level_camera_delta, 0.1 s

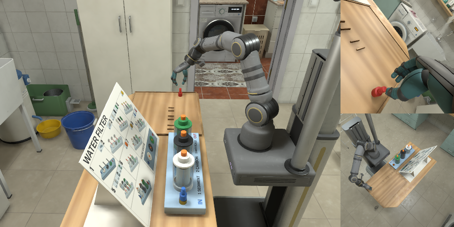R 49 598 1212, 0 100 -1, -99 0 -14, 22, tips 13 22 105, 20 57 106, 5 57 105. Base. Camera 684, 0 55 84, 100 0 0

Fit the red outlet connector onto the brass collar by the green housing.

R503509503500500500499t500500500i500500500m500499500 B500500500
